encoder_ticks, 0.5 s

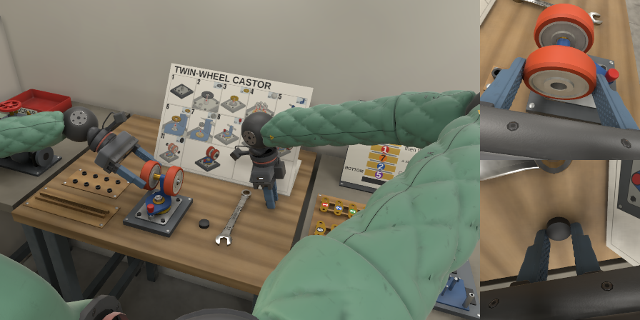R joints 106 47 -125 106 -91 79 -20, 744 -314 17, -6 -25 -97, 97 -22 0, 25. L joints 68 44 -77 105 123 -52 119, 718 6 86, -19 -85 -50, -98 21 0, 74. Torso joints 646. Base. Camera -45 -251 665, 83 3 -56, 8 -100 6
3253,2577,630,3255,1008,2943,1822,25,2816,2547,1174,3238,3449,1459,3397,74,646,0,0,2048

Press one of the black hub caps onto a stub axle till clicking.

3253,2578,630,3255,1009,2944,1821,17,2818,2536,1170,3241,3439,1468,3411,66,646,0,0,2048
